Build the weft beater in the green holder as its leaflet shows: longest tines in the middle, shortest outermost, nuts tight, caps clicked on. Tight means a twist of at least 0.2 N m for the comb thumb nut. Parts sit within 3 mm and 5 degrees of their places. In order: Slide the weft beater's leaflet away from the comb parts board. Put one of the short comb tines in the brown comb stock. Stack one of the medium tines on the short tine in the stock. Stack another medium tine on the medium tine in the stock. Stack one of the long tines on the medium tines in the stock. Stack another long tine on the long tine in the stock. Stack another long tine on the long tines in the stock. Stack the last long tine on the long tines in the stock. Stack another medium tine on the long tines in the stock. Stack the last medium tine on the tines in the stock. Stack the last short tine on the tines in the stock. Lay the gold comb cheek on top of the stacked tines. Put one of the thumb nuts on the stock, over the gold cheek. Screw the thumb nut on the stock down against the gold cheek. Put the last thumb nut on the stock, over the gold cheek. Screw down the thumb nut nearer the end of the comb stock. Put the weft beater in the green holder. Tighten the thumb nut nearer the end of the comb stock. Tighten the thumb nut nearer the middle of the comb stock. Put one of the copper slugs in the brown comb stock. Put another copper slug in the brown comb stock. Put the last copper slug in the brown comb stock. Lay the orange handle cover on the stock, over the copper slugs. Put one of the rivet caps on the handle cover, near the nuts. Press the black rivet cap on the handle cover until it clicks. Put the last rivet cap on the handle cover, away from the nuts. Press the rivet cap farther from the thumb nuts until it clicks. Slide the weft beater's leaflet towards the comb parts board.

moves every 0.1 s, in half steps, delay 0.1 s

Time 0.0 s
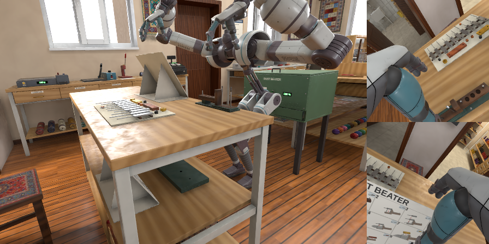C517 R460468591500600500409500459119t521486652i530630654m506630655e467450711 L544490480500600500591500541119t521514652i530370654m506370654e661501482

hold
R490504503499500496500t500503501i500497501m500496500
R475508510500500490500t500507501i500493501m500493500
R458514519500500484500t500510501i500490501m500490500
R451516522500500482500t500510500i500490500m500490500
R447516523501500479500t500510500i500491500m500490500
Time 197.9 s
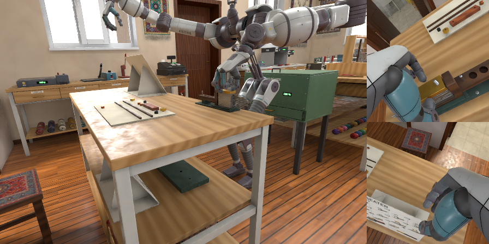C517 R388437653554584503426550456029t521533653i530583654m506583654e468426710 L546538469500600502585499552024t524473633i525411635m509446590e681461491

hold
L500486500m500499502
L500470500
L500454500
L500448500
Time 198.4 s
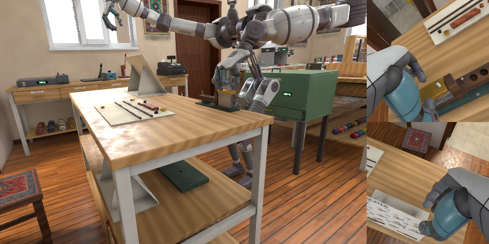C517 R388437653554584503426550456029t521533653i530583654m506583654e468426710 L546535469500600502585499552024t524473633i525412635m509445593e682461491

L500456500
L500470500
L500486500
hold
hold
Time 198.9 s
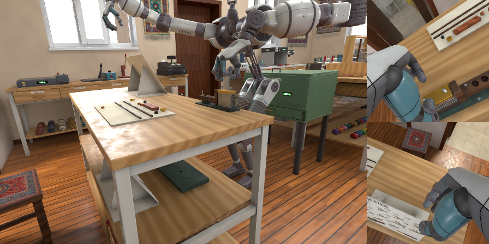C517 R388437653554584503426550456029t521533653i530583654m506583654e468426710 L546526469500600502585499552024t524473633i525412635m509445593e683461491

hold
Lt500502504i500495506m500500504
Lt500513515i501482517m499494526
Lt501528519i503469518m498468551
Lt501533513i504471510m498438552
Lt497525503i507481501m498439530
Li506492499m504458507
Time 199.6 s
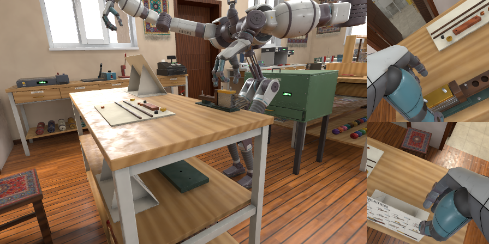C517 R388437653554584503426550456029t521533653i530583654m506583654e468426710 L546526469500600502585499552084t525500654i527379655m505413647e683461491

Lt497506498i504496499m503481499
Lm503492499
Lt499499500i501501500m501500500
L497490500t500491501i500507501m500506500
L497474500t500488501i500510501m500509500
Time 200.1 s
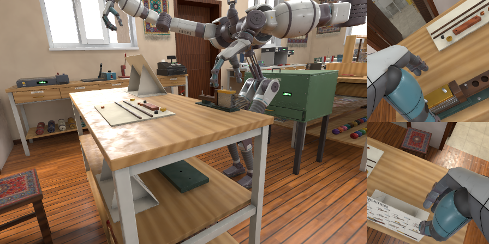C517 R388437653554584503426550456029t521533653i530583654m506583654e468426710 L546526469500600502585499552119t521513652i534371654m509371654e683461491

L482466500t500488501i500510500m500510500
L459470498500498500500t500489500i500510500m500511500
L429484496500496500500t500489500i500509500m500511500
L408498496t500489500i500510500m500511500
L397506494497496500500t500489500i500510500m500510500
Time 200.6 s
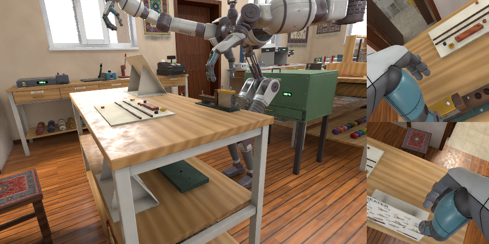C517 R388437653554584503426550456029t521533653i530583654m506583654e468426710 L540520468499600502585499553090t522496653i533386655m509385654e676458488

L395510496497496500500t500489500i500511500m500510500
Re500498500 L397518497497496500500t500490500i500511500m500510500e389466470
L398524496498496501500t500491500i500511500m500511500e389466475
L400530495498496501500t500491500i500510500m500511500
L401538493498496501500t500492500i500510500m500511500
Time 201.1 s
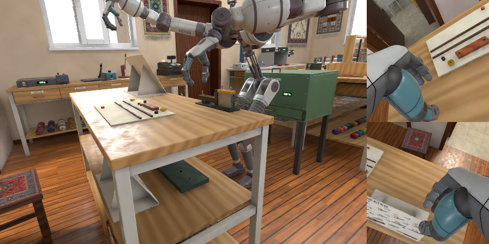C517 R388437653554584503426550456029t521533653i530583654m506583654e468426710 L511523467500600501583499556053t522478653i533405655m509404654e647450479

L404542494498496501500t500492500i500505500m500505500
L407544494498496501500t500498500i500505500m500505500e389492498
L417542496497496500500t500497500
L428536497m500502500
L449530498498498501500t501487497i500507498m500506498
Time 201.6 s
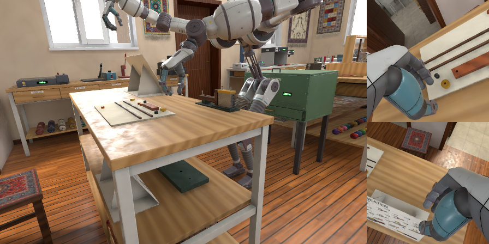C517 R388437653554584503426550456029t521533653i530583654m506583654e468426710 L487533465501600501581499559033t522469653i533416655m509415654e619447477

L466520497t500499500i500501500m500501500
L482510497498498501500t500495499i500503500m500503500
Lt499505501i500497501m500498501
L500502500
hold
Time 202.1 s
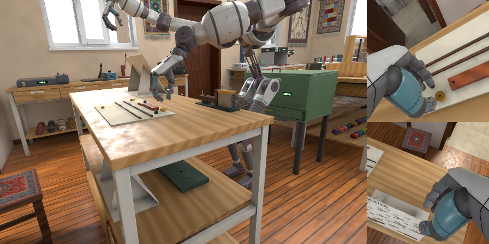C517 R388437653554584503426550456029t521533653i530583654m506583654e468426710 L478537465501600500580499560024t522463652i533419654m509419654e610449478

hold
L500504500500496500500
L498508501500490500500
L495516504500484500500e481500502
L494520505501480502500e474500503
